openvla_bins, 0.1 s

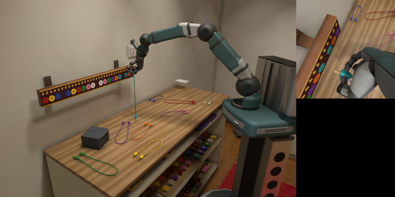R -122 -163 1390, -74 68 4, 45 44 78, 3, tips 17 33 106, 21 58 108, 6 45 62. Base. Camera 1506, 0 -93 -37

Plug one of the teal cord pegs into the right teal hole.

128 128 128 128 128 128 0 128 128 128 128 128 128 128 128 128 128 128 128
